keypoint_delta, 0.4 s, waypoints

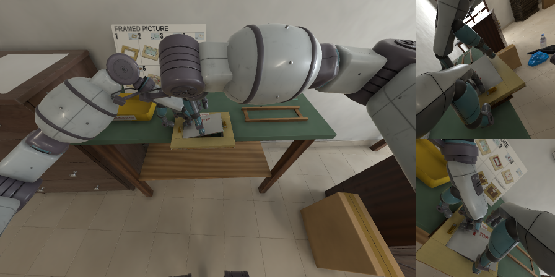R -25 338 382, 22 98 1, -3 -1 100, 110, tips 21 -7 154, 30 123 155, 6 123 154. L -116 399 400, 8 100 0, -100 8 -3, 19, tips 24 -30 134, 26 -82 136, 9 -56 80. Base. Camera 415, 0 77 64, 100 0 0

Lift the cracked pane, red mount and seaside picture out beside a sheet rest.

R501502500500501505500501496t500500500i500500500m500500500 L491507501514502499522495499t500502500i499496501m500500500 B501500500
